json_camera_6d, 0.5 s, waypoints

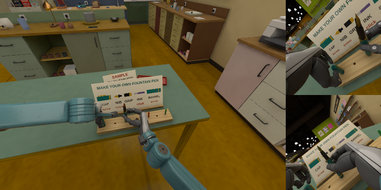R -79 90 547, -90 -22 38, 42 -69 59, 10, tips 17 36 125, 22 62 127, 5 60 129. L -193 117 548, 0 73 68, 32 65 -69, 16, tips 17 -26 107, 17 -69 108, 6 -44 74. Base. Head -6 43. Camera 520, 0 -73 -68
{"right": {"position": [-0.079, 0.090, 0.547], "rotation": [-0.132, -0.690, -0.711, 0.419, -0.689, 0.591], "gripper": 0.010, "thumb": [0.017, 0.036, 0.125], "index": [0.022, 0.062, 0.127], "middle": [0.005, 0.060, 0.129]}, "left": {"position": [-0.193, 0.117, 0.548], "rotation": [0.947, -0.218, 0.237, 0.322, 0.645, -0.693], "gripper": 0.016, "thumb": [0.017, -0.026, 0.107], "index": [0.017, -0.069, 0.108], "middle": [0.006, -0.044, 0.074]}, "base": [0.000, 0.000, 0.000], "head": [-0.101, 0.751]}

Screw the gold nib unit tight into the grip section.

{"right": {"position": [-0.079, 0.090, 0.548], "rotation": [-0.131, -0.691, -0.711, 0.419, -0.689, 0.592], "gripper": 0.000, "thumb": [0.016, 0.050, 0.120], "index": [0.021, 0.056, 0.125], "middle": [0.005, 0.052, 0.126]}, "left": {"position": [-0.193, 0.122, 0.552], "rotation": [0.947, -0.216, 0.236, 0.320, 0.646, -0.693], "gripper": 0.009, "thumb": [0.018, -0.031, 0.107], "index": [0.018, -0.064, 0.108], "middle": [0.006, -0.043, 0.073]}, "base": [0.000, 0.000, 0.000], "head": [-0.100, 0.751]}
